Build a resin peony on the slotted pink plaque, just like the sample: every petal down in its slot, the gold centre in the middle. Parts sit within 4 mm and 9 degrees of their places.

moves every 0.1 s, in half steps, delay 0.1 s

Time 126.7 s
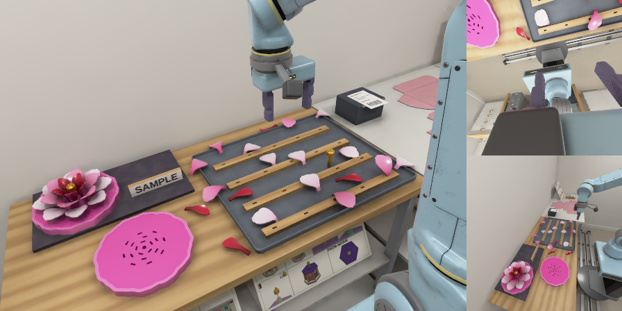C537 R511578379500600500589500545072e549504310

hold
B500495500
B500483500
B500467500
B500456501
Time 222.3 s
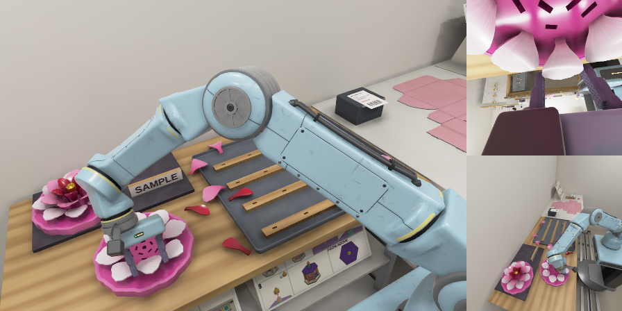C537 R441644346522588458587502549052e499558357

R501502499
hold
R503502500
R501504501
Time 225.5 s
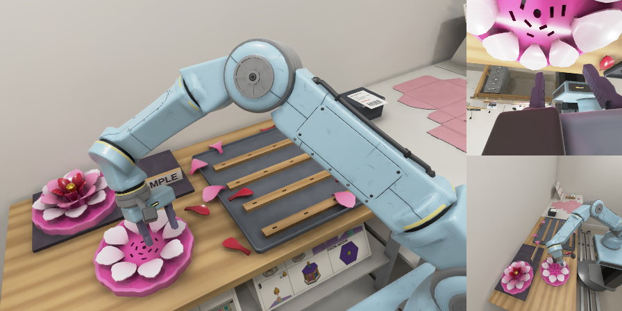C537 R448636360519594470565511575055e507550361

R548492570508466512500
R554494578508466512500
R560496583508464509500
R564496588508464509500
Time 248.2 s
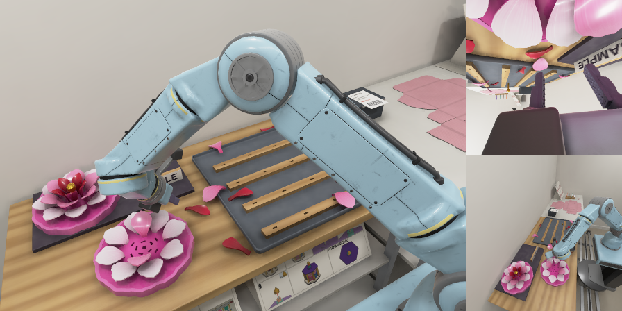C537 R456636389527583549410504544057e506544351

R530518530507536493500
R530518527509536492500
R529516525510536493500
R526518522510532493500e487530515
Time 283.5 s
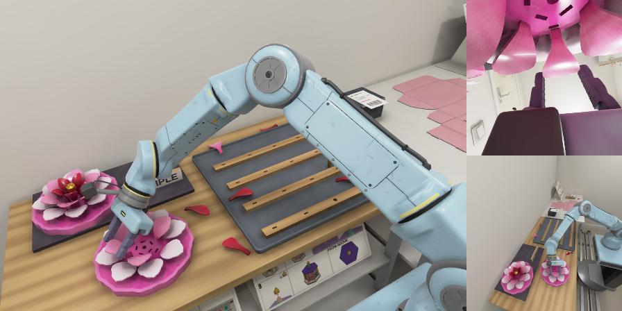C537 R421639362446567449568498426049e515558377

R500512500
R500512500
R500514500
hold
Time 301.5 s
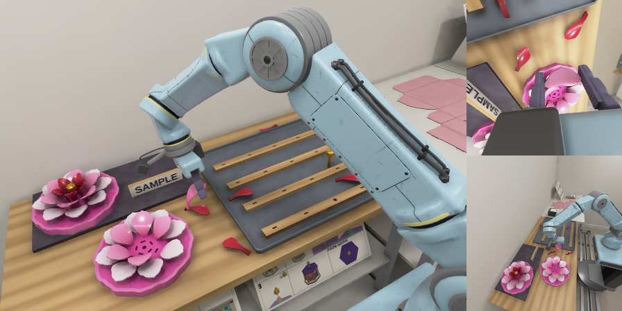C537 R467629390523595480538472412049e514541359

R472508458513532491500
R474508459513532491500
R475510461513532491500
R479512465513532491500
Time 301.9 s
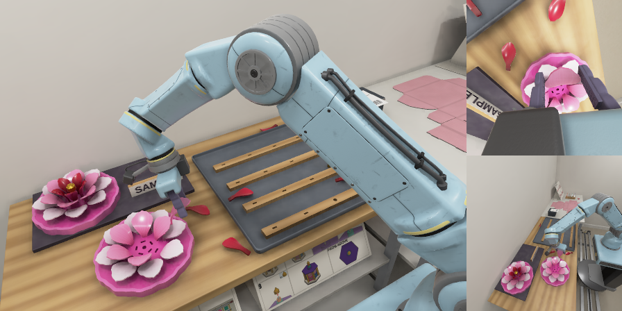C537 R461631380525595483513479403049e509542352

R480514469513532494500
R483514475513532494500
R485512478513530494500
R487514482512526495500
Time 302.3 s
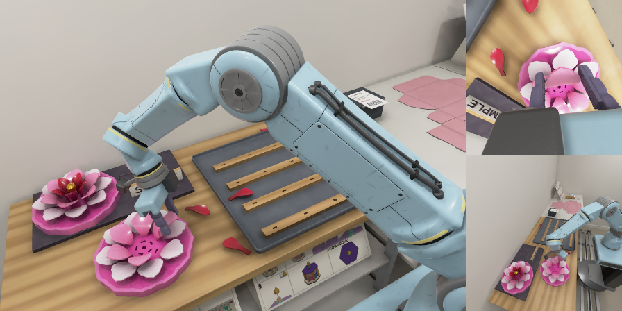C537 R457634373528595486487489401049e503543346

R489516485510522493500
R492522488507516496500
R493526490504510499500
R496520493503506500500
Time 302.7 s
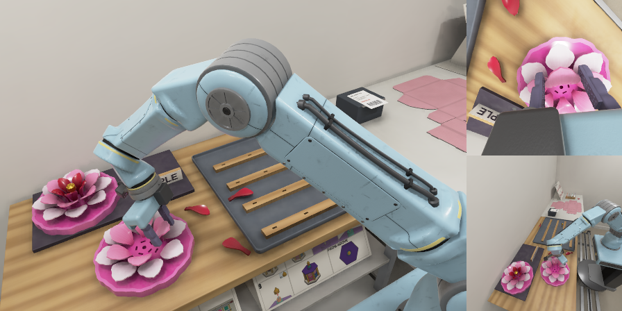C537 R454637370530595489470498405049e499546342

R497514497
hold
hold
hold
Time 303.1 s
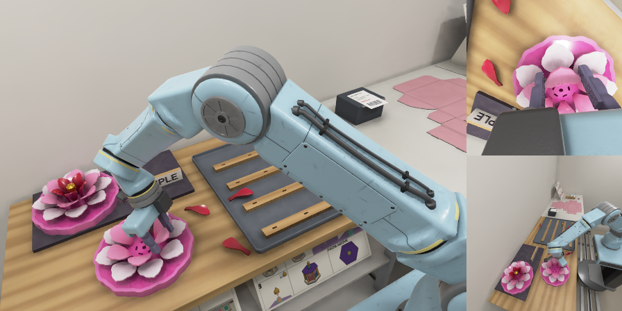C537 R454641369529595489468499405049e498548341

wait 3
R501504501
R503508500
R501510499
R500510500
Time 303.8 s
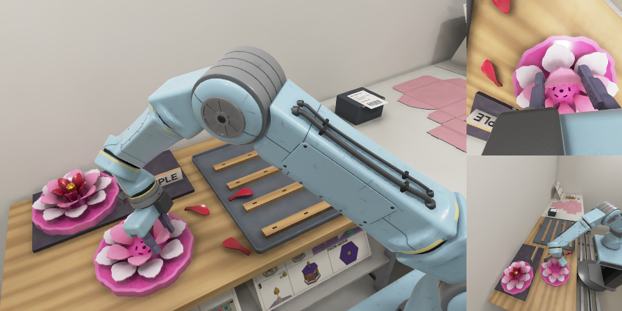C537 R454642369529595489468499405049e498548341

R500510500
R500512500
R499518501
R499520501
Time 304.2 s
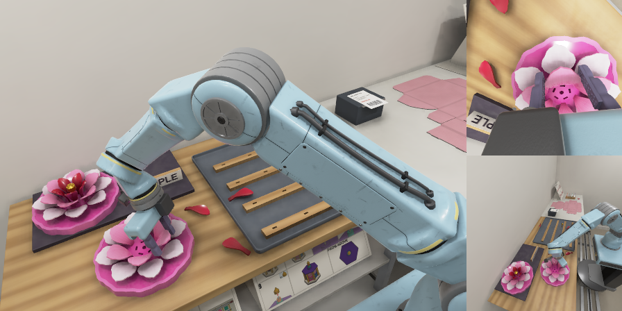C537 R454643369529595489468499405049e498548341

hold
hold
R500500500
hold
R500500500500500500515
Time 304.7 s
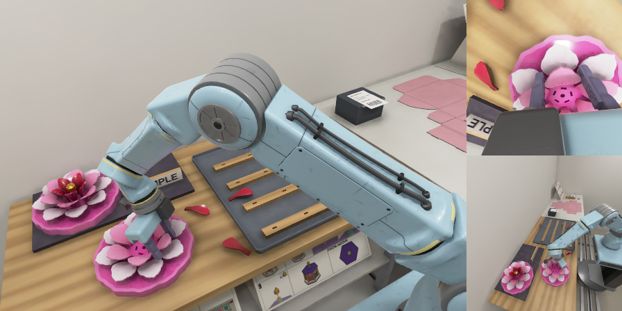C537 R454645369529595489468499405049e497550342

R500500500500500500506
hold
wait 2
R500496503
R498488504
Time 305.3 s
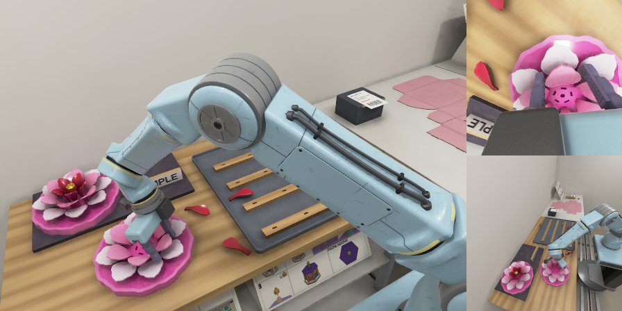C537 R454645369529595489468499405055e497550342

R498474504
R496462504
R498456507502500509500
R502456511505498517500
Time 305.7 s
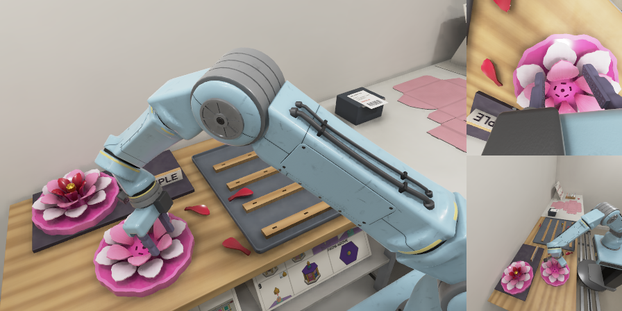C537 R453640370529595489468499405055e498548341

R511468517506498524500
R516484523509498530481e550448511
R525494531510496534500
R534496534511496536500
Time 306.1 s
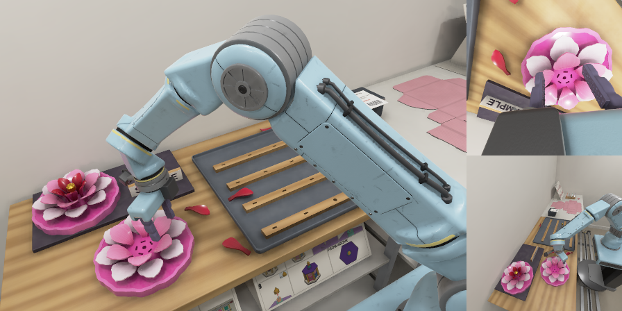C537 R455634374512599494469498405053e507538342

R539502540511496536500
R541508542513496535500
R545512546513496535500
R545514546511494536500
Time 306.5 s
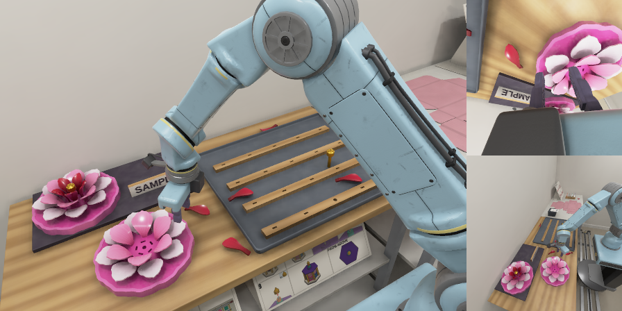C537 R463634382486599503473499404036e519528346

R539514540510496532500
R532514535509498527500
R526514528509496524500
R524516529510496526500
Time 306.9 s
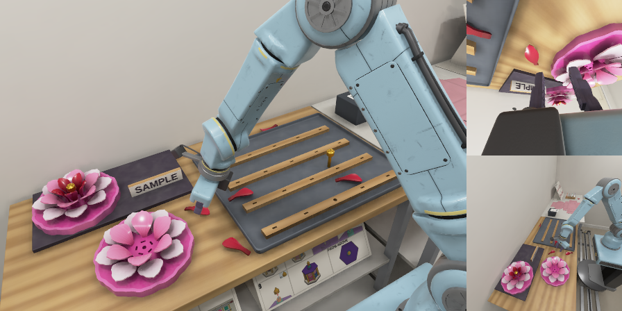C537 R472637390463592510475500403036e534526359

R520514528510498526500
R516514526510498526500
R507516523510498526500
R499518520507498523500
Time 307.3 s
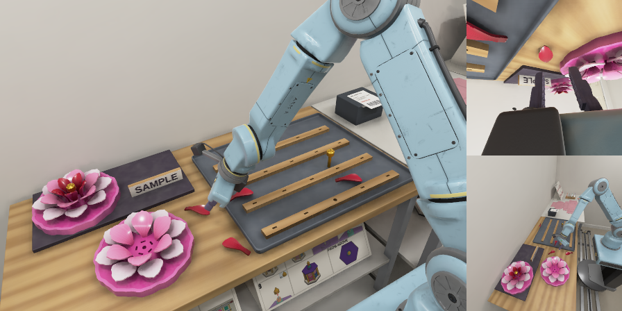C537 R476641396446583516477504403036e549532376

R492524515505498514500
R491522511
R491514505500500503500
R494506503
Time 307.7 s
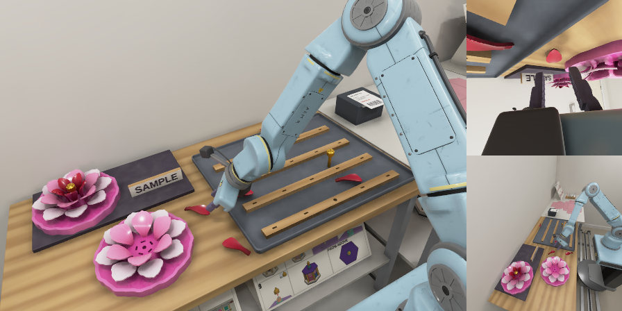C537 R475645400437575519478505403036e555541387

hold
hold
hold
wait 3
R494506500497500500500
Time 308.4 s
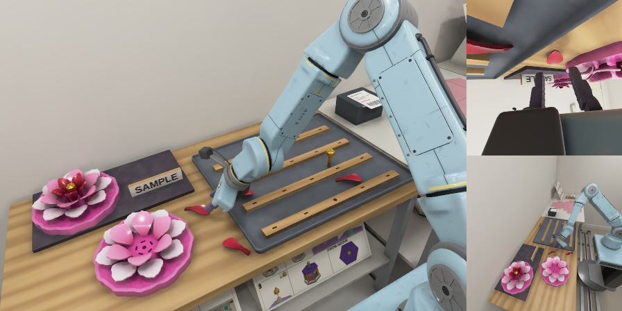C537 R475646400436575518478505403036e555542388

R489512499494500500500
R486516502493502501500
R486518502493502501500
R483520502
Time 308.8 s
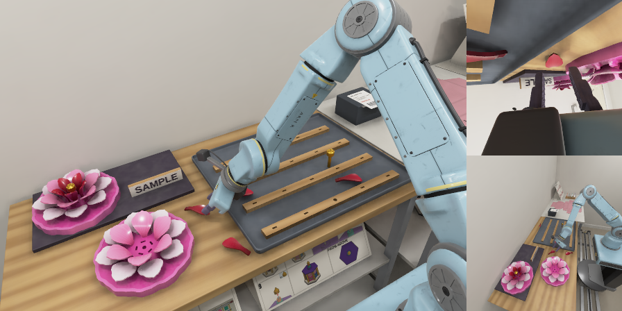C537 R472648401436575516477501403036e554545390

R481522503
R484518504
R489514502
R493508501
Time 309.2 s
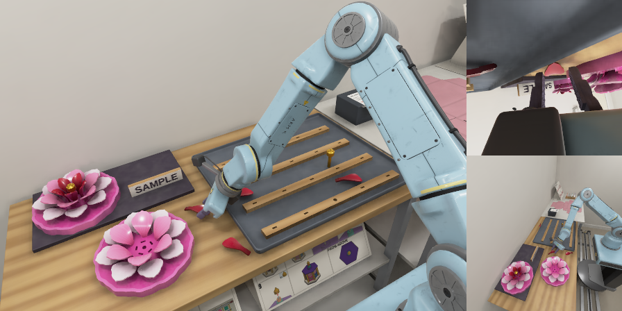C537 R469653401436576515477500403036e551549392

hold
hold
R500500500500500500485
hold
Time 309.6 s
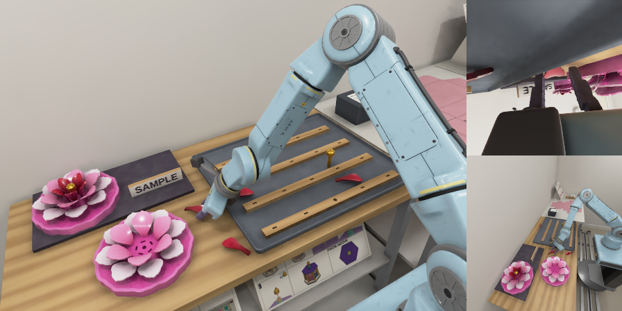C537 R468653401436576515477500403036e550550392

hold
hold
R500498500
R500488500
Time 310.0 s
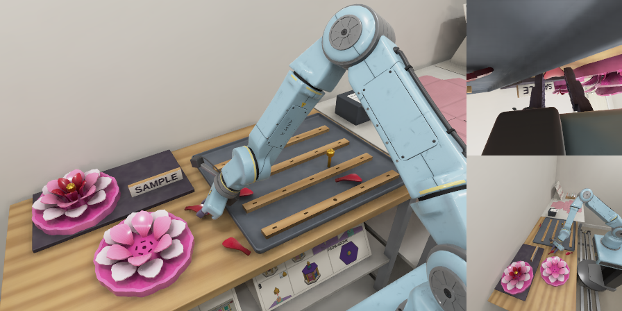C537 R468653401436576515477500403029e549550392

R499472499500500500490
R500454500
R500446500
R500462500
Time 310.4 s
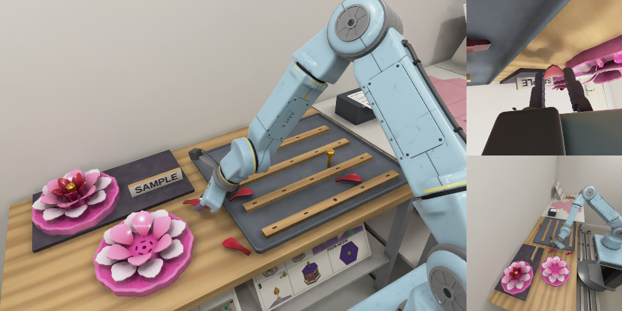C537 R468646401436576515477500403029e551545389

hold
hold
R500500500
R500496500
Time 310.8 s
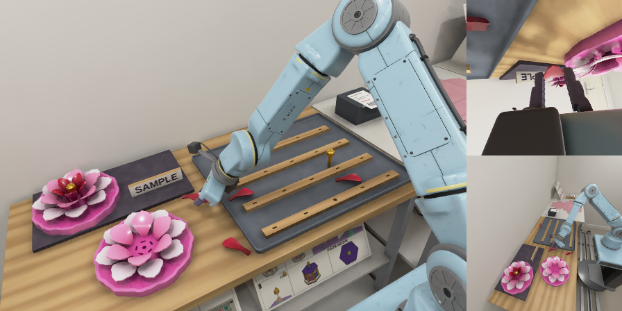C537 R468643401436576515477500403029e552542387

R499484499499502499500
R497472494495502494500
R495472488491502484500
R492478485487502477500
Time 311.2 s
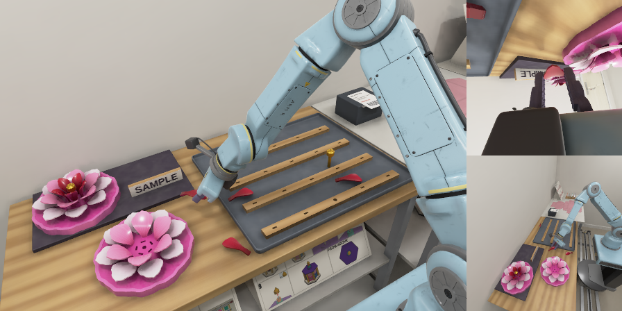C537 R467638400441580513475497403029e548536380

R487478480484504474500
R483476475483504472500e430468420
R477478469483504469500e428480424
R475478463483506467500e430492429
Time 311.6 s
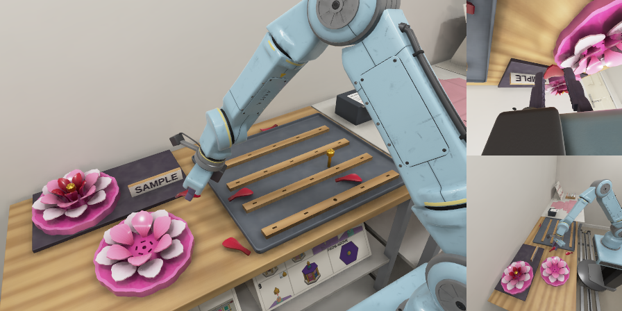C537 R464634395456590504472491404029e538530368

R471478459483506467500
R468480456483506467500
R468486456484506468500
R467490452486506467500
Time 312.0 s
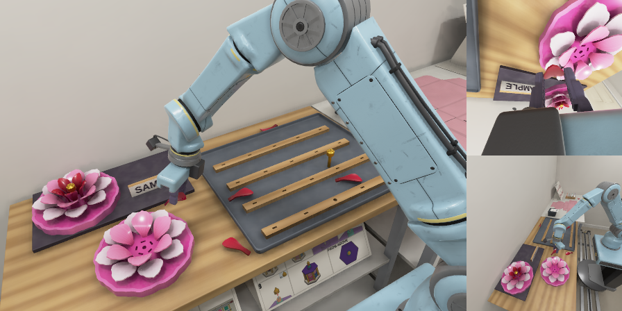C537 R458629387479598494465487407029e524530355

R468492453485506465500
R468496456483506467500
R469502458486506467500
R474506459486506467500
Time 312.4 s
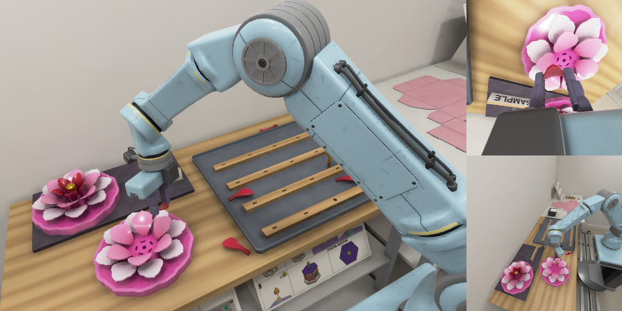C537 R451628377503598483458486411029e512536349

R479510465486506467500
R483514472487506468500
R487520477489504470500
R491522484490504474500
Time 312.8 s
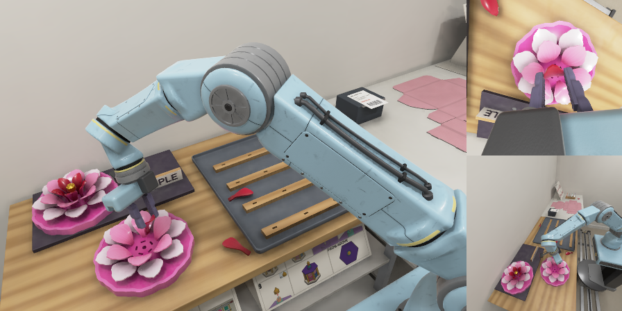C537 R446630370526593473451489414029e500549348

R493528490492504483500
R495530491496502490500
R497524494499500496500
R500514497
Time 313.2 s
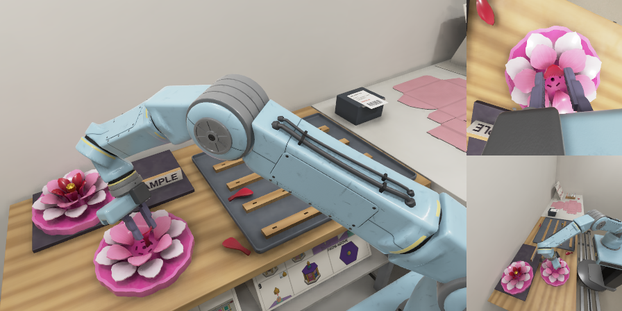C537 R445636367536588468448491415029e494560349

R500506500
hold
hold
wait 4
R501506501
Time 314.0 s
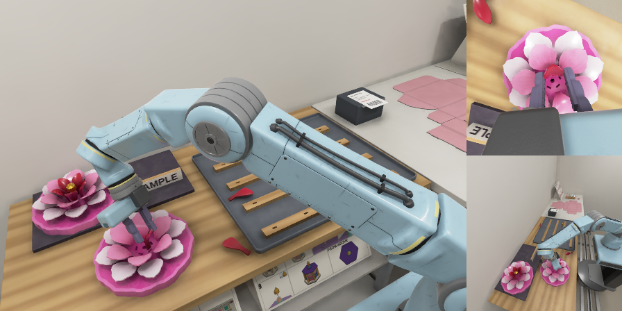C537 R445637367536588468448491415029e493561349

R501510501500498500500
R501512501
R500510500
R500510500
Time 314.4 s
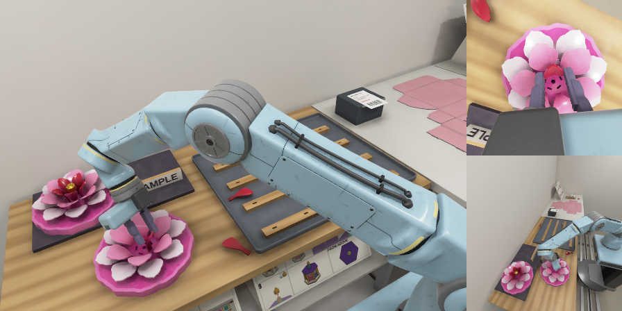C537 R445639368536588468448491415029e493561349

R500512500
R500518500
R500524500501500499500
hold
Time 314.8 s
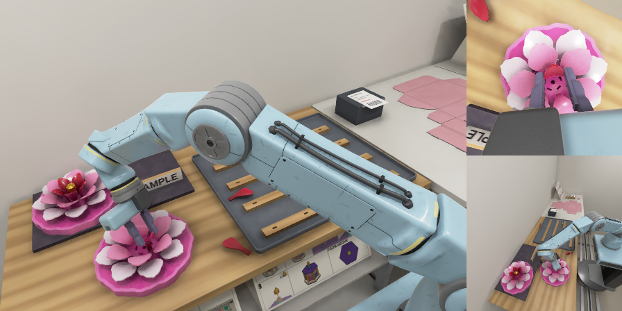C537 R445640367536588468449490415029e492562350

R500516500
hold
hold
R501504501
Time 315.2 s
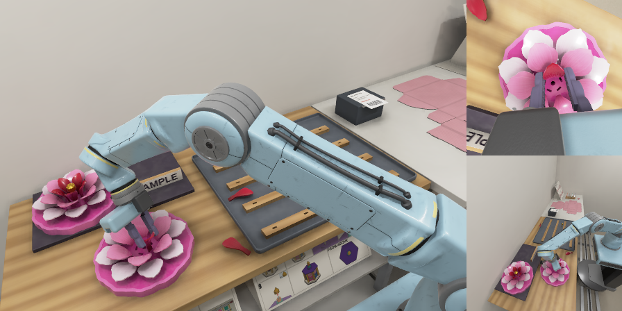C537 R445641367536588468449490415029e492563349

R500488500
R500482500
R500488500
hold
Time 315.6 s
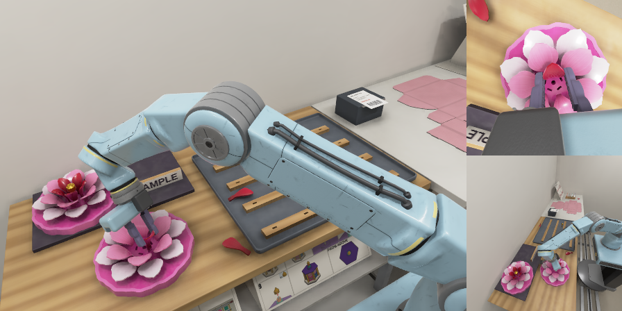C537 R445640367537588469448491415029e492562349

hold
hold
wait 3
R499502499497502497500
R499502499497502494500
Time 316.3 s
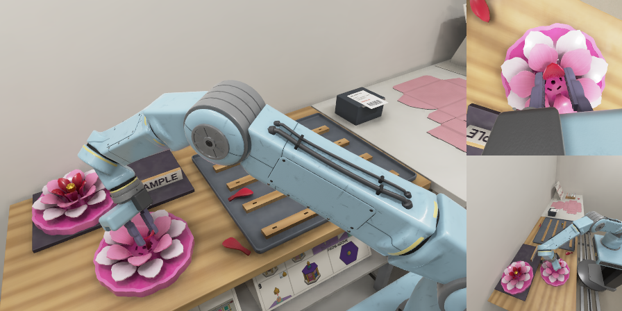C537 R445640367537587468448491415029e492562349

R499504501496502493500
R499504501495500494500
R500504500496500496500
R500504500
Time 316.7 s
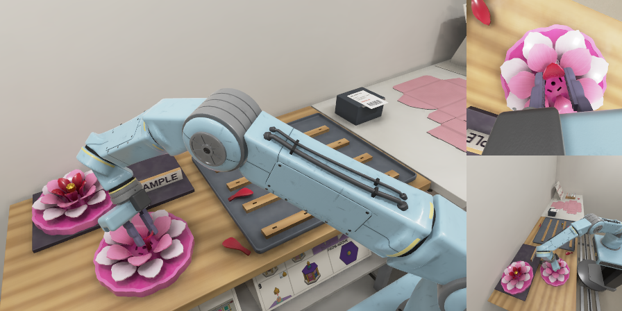C537 R445640367540585465447491416029e491566350

R500506500
R500506500
R501504499
hold
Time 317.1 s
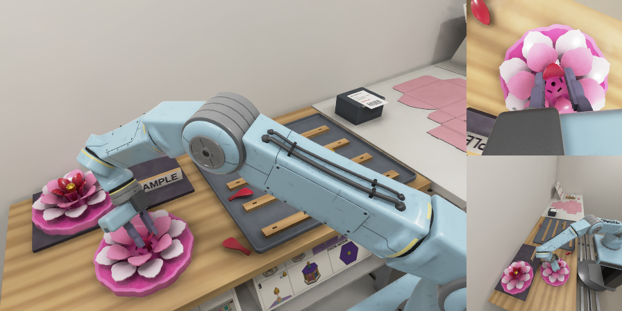C537 R445641367541584465447491416029e491567350

hold
R501506501
R499506501
hold
R497506500
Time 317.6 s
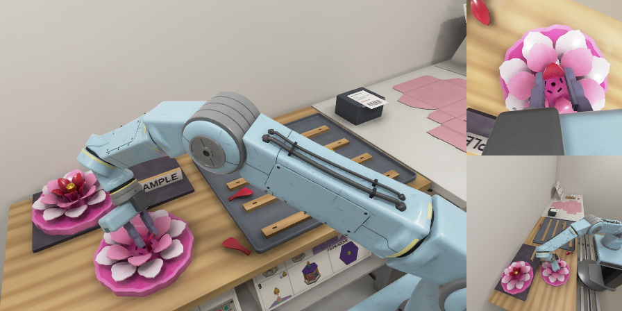C537 R445641367541584465447490416029e490567350

R499508499
R499510499
R501510499
hold
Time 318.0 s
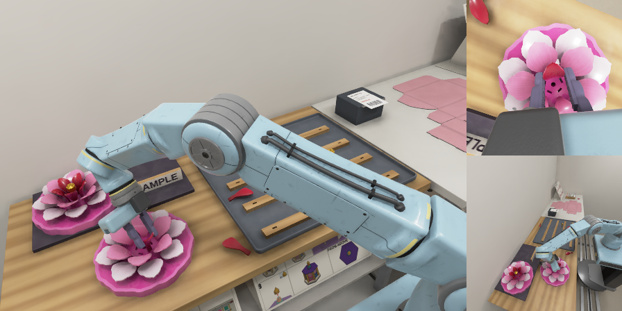C537 R445642367541584465447491416029e490568350

hold
hold
R500504500
R500506500
R499508501
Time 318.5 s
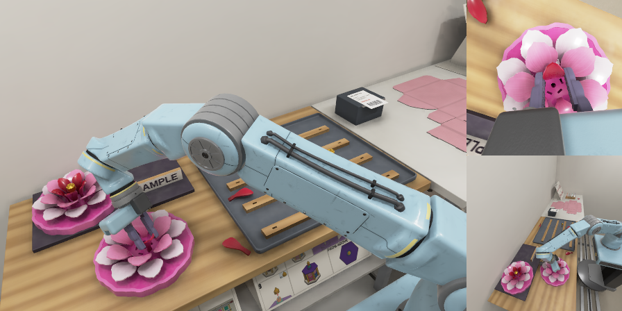C537 R445643367541584465447491416029e490568350

R499506501
R500504500
hold
hold
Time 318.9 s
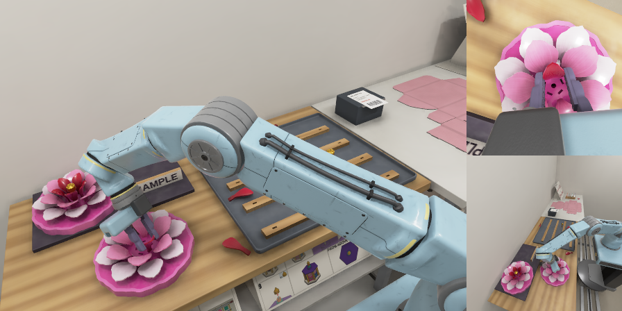C537 R445644367541584465447491416029e490568350

R500502500500500500514
R500502500500500500506
R500500500
hold
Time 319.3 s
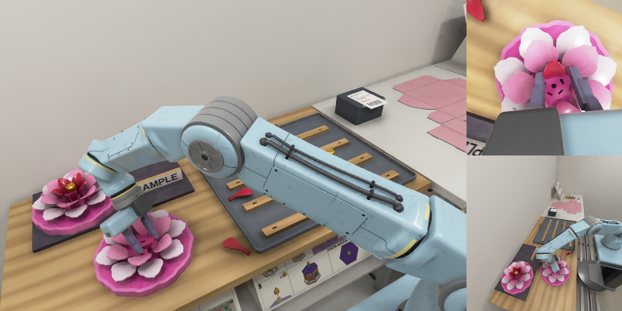C537 R445644367541584465447491416038e490568350

hold
hold
R500496503
R500490506
R497474508
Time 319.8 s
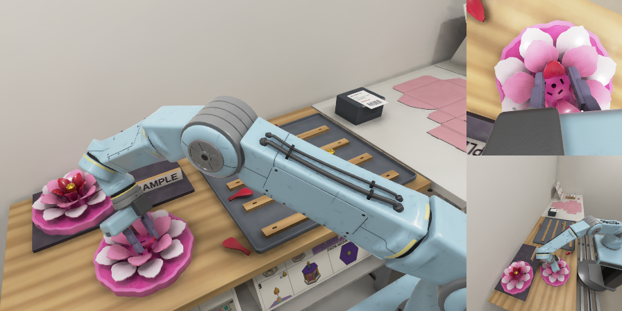C537 R445644367541584465447491416035e490568350

R491454511
R497448514501500504500e515476508
R513454518504500513500
R534466523508498520504
